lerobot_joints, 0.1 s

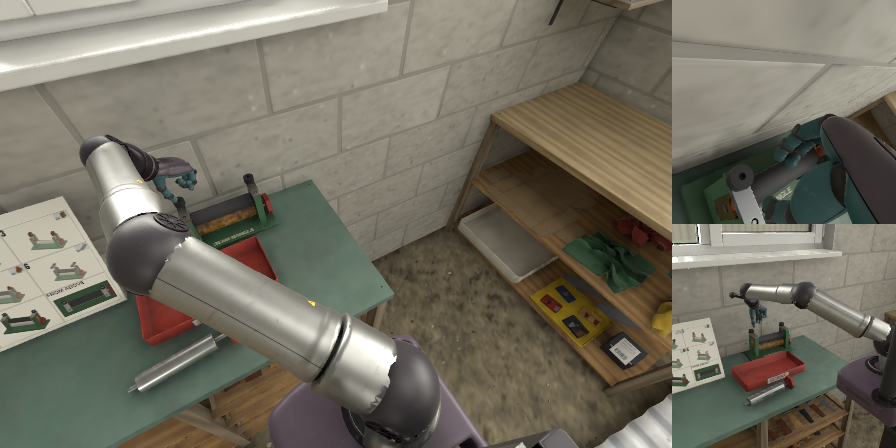R joints -40 67 -44 44 4 66 75, 728 193 201, 0 0 -100, 60 -80 0, 38, tips 15 20 124, 24 73 125, 7 73 125, -10 40 66, -21 39 59. Torso joints 763. Base. Camera 11 120 803, 55 -30 -78, -47 -88 0
{"j1.pos": -40.1, "j2.pos": 67.4, "j3.pos": -44.0, "j4.pos": 43.6, "j5.pos": 4.2, "j6.pos": 66.2, "j7.pos": 75.3, "grip.pos": 39, "thumb_x.pos": 15.1, "thumb_y.pos": 20.4, "thumb_z.pos": 124.4, "index_x.pos": 23.7, "index_y.pos": 73.3, "index_z.pos": 125.3, "middle_x.pos": 6.5, "middle_y.pos": 73.2, "middle_z.pos": 125.1, "ring_x.pos": -9.6, "ring_y.pos": 40.4, "ring_z.pos": 66.0, "little_x.pos": -21.0, "little_y.pos": 38.9, "little_z.pos": 59.4, "t1.pos": 762.7, "forward.pos": 0.0, "left.pos": 0.0, "turn_left.pos": 0.0}

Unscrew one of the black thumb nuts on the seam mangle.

{"j1.pos": -38.1, "j2.pos": 71.4, "j3.pos": -43.9, "j4.pos": 34.1, "j5.pos": 4.8, "j6.pos": 73.0, "j7.pos": 78.7, "grip.pos": 39, "thumb_x.pos": 15.1, "thumb_y.pos": 20.3, "thumb_z.pos": 124.4, "index_x.pos": 23.8, "index_y.pos": 72.5, "index_z.pos": 125.4, "middle_x.pos": 6.5, "middle_y.pos": 72.8, "middle_z.pos": 125.4, "ring_x.pos": -9.7, "ring_y.pos": 40.7, "ring_z.pos": 66.2, "little_x.pos": -21.6, "little_y.pos": 38.9, "little_z.pos": 59.2, "t1.pos": 762.8, "forward.pos": 0.0, "left.pos": 0.0, "turn_left.pos": 0.0}
